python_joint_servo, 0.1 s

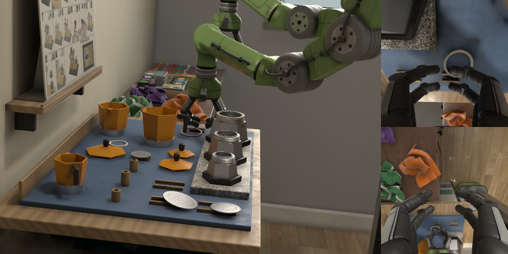R joints 35 -18 91 43 114 156 -102, 418 -432 1020, 0 1 -100, -100 -1 0, 45, tips 19 -30 147, 18 31 146, -18 30 147, -18 -30 146. L joints -40 12 30 61 145 121 -1, 449 -146 866, -1 -14 -99, 100 0 -1, 16, tips 18 16 131, 18 -16 131, -18 -16 131, -18 16 131. Torso joints 763. Base. Camera 340 1568 1329, 8 -96 -26, -99 -10 8
right.servo_j([0.609, -0.320, 1.591, 0.746, 1.983, 2.716, -1.782])
right.gripper.move(0.045)
right.move_thumb(0.019, -0.030, 0.147)
right.move_index(0.018, 0.031, 0.146)
right.move_middle(-0.018, 0.030, 0.147)
right.move_ring(-0.018, -0.030, 0.146)
left.servo_j([-0.694, 0.211, 0.523, 1.059, 2.534, 2.109, -0.012])
left.gripper.move(0.016)
left.move_thumb(0.018, 0.016, 0.131)
left.move_index(0.018, -0.016, 0.131)
left.move_middle(-0.018, -0.016, 0.131)
left.move_ring(-0.018, 0.016, 0.131)
torso.move(0.763)
base.move(0.000, 0.000, 0.000)

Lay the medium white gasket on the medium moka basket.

right.servo_j([0.609, -0.319, 1.590, 0.745, 1.984, 2.716, -1.782])
right.move_index(0.018, 0.030, 0.146)
right.move_middle(-0.018, 0.031, 0.147)
left.servo_j([-0.695, 0.218, 0.506, 1.052, 2.547, 2.084, 0.002])
left.move_middle(-0.018, -0.015, 0.131)
left.move_ring(-0.018, 0.015, 0.131)
